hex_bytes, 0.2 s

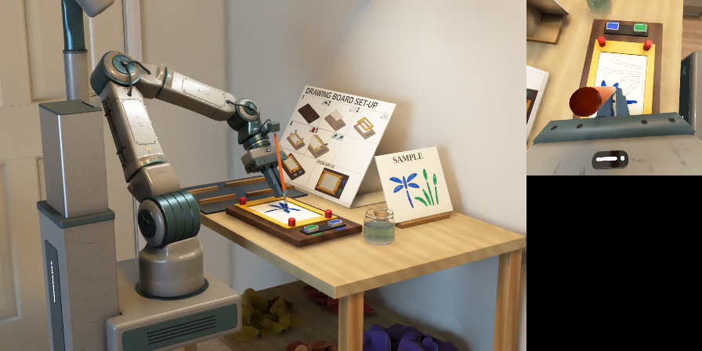R 37 561 1967, 42 81 -41, -70 0 -72, 6. Base. Camera 631, 0 25 97, 100 1 0

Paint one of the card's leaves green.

7BE7D57D0800800800FFF800800800
